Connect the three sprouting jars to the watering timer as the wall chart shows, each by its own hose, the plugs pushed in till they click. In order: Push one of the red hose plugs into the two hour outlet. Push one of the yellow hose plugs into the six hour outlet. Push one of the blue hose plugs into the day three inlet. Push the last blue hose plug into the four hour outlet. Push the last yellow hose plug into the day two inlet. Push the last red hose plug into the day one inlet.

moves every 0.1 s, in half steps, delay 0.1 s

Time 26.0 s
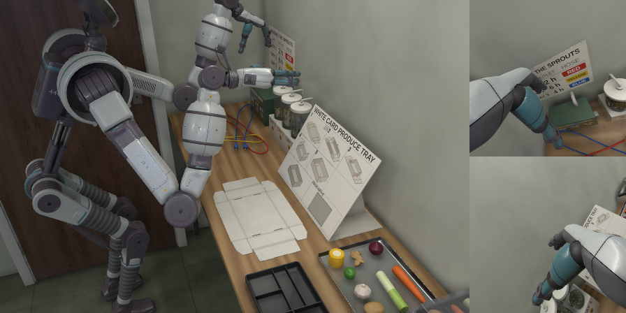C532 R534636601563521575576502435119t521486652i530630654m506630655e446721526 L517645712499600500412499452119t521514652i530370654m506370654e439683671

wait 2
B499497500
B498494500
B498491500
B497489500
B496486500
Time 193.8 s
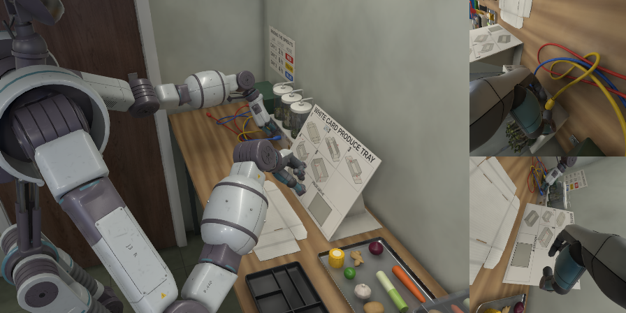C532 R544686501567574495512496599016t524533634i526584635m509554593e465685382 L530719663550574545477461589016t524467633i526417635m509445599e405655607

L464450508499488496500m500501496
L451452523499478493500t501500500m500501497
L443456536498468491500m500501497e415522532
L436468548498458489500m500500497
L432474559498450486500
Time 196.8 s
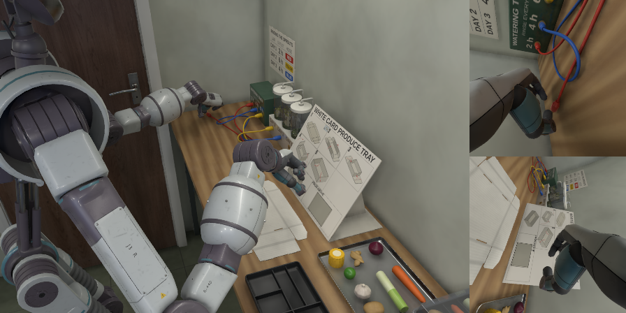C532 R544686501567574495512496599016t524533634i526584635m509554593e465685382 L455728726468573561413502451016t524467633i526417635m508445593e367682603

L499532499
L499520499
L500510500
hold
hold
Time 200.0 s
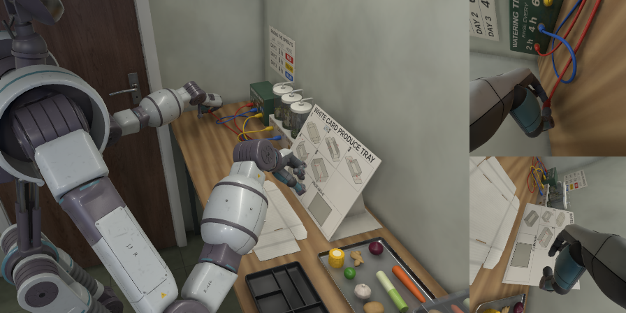C532 R544686501567574495512496599016t524533634i526584635m509554593e465685382 L456724723471573562411503455004t524460633i527426635m509445578e363682603

L544450433497532500500t502487494i502513493
L552454420496538501500t502485493i503515492m500500501e466502504
L558456412496542501500t503483491i504517490e470498509
L559460411496546501500t503480490i504519489e471492513
L561464409496546501500t503479489i502521487
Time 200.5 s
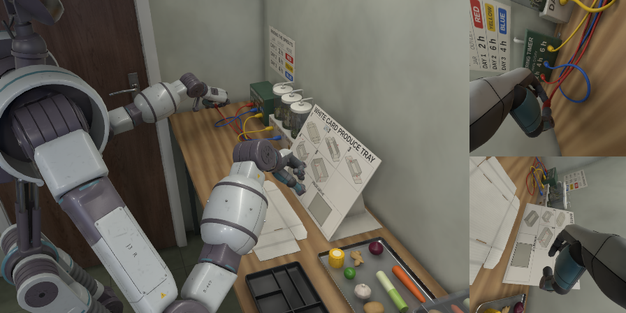C532 R544686501567574495512496599016t524533634i526584635m509554593e465685382 L470711705490574567401501484003t524459632i532427636m509444578e355682605

L561468409496546501500t504479489i499521486
L562472408496548501500t506478489
L564476409496548501500
L564478409494548500500
L565484408494548500500
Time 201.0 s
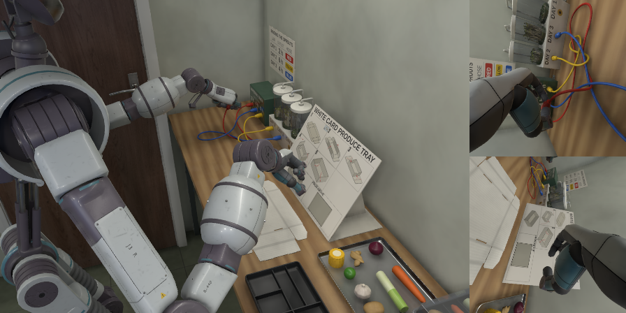C532 R544686501567574495512496599016t524533634i526584635m509554593e465685382 L487703682516575564403500525003t521458632i528426636m509444578e353678610

L565490408494548500500
L565492411496548501500e536486507
L565496411496550501500e547488501
L566500410496550501500
L568504408496548501500
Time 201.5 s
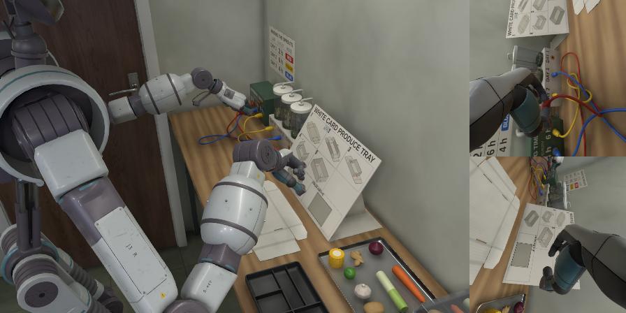C532 R544686501567574495512496599016t524533634i526584635m509554593e464685382 L504701659540576550422500562003t521458632i528426636m509444578e362674611

L566512410496548501500
L568514411496548501500t508478489
L566518415496546501500
L563520418496544501500
L554520426496540501500
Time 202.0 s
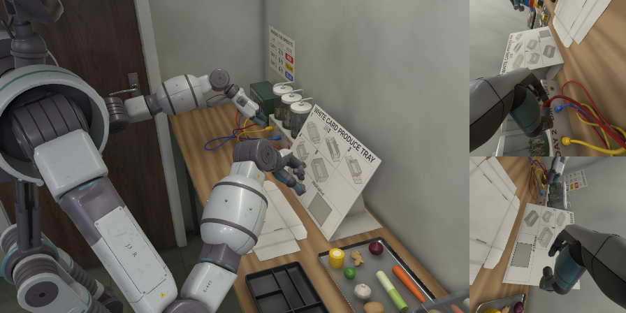C532 R544686501567574495512496599016t524533634i526584635m509554593e464685382 L522704635556578528454501589003t522459633i528426636m509444578e381672607

L545514440497532503500
L531512460499522501500
L520508474499514501500
L509504489
hold
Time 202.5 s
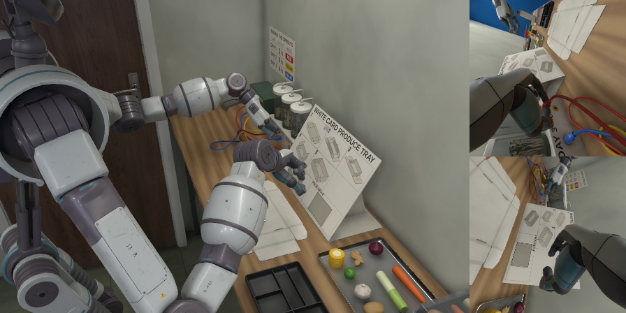C532 R544686501567574495512496599016t524533634i526584635m509554593e464685382 L532708623560579513475503597003t522459633i528426636m509444578e392669604

hold
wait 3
L499502501
hold
hold
Lt508478489i504522485
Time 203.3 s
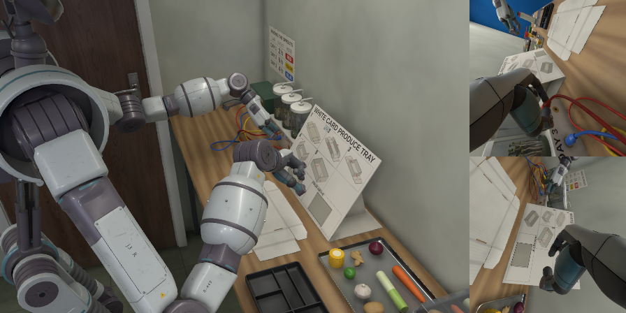C532 R544686501567574495512496599016t524533634i526584635m509554593e464685382 L532708623560579513475503597003t522459633i528426636m509444578e392669604

hold
L501502499
L504510496
L507522493
L516544488500498503500
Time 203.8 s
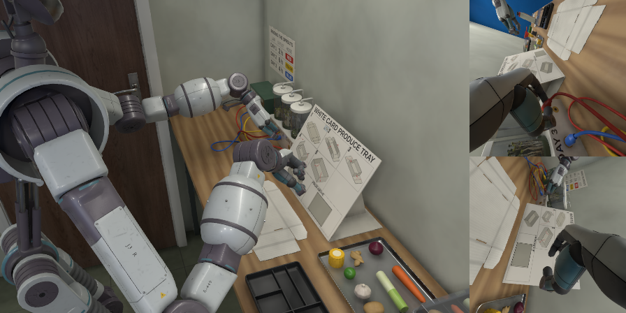C532 R544686501567574495512496599016t524533634i526584635m509554593e464685382 L532709622560579513475503597004t528460633i527427635m509444578e393669603

L522560483
L526560481
L526550487500498503500
L522530494
L514514498
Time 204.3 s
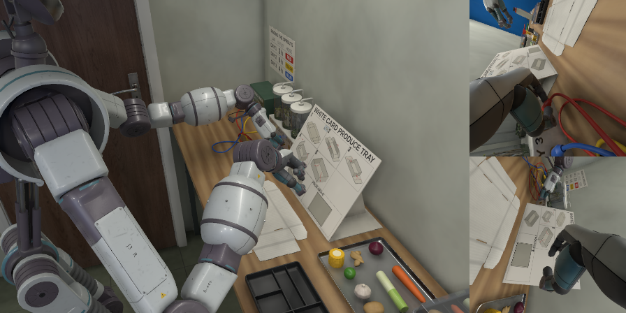C532 R544686501567574495512496599016t524533634i526584635m509554593e464685382 L538722619558580513474503596004t528460633i527427635m509444578e401670597

L507506499500500500500
hold
hold
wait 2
Lt502477488i505521487
hold
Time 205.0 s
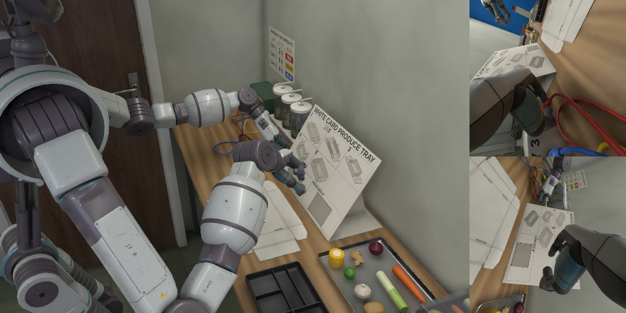C532 R544686501567574495512496599016t524533634i526584635m509554593e464685382 L539723619558580513474503597004t528460633i527427635m509444578e402669597

L500500500500500500500
L503500500500506503500
L506500500498512504500
L510500502498514507500
L510502502498514507500
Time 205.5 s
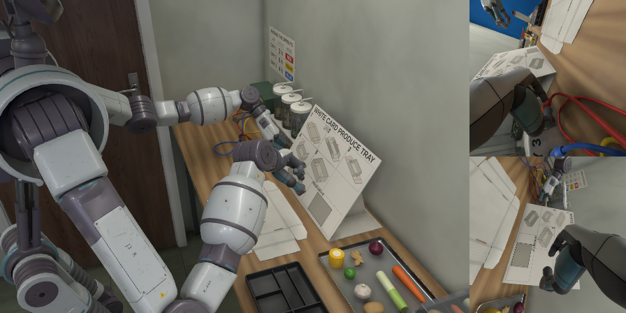C532 R544686501567574495512496599016t524533634i526584635m509554593e464685382 L540724619557582509481503598004t527460633i527427635m509444578e407665597

L514498501
L514496503
hold
L507496502t501477488
hold
